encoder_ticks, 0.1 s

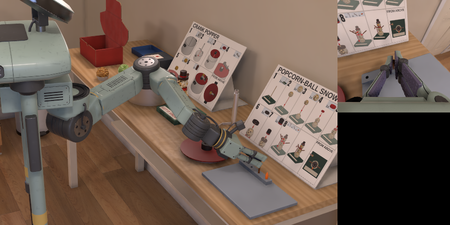R joints -36 102 93 124 143 74 -91, 795 -214 77, 85 -16 -50, -18 -98 0, 4. Torso joints 619. Base. Camera 25 -1491 914, 30 85 -42, 95 -32 4
1639,3207,3101,3456,3671,2890,1013,4,619,0,0,2048

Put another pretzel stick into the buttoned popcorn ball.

1637,3215,3089,3455,3656,2891,1020,0,619,0,0,2048
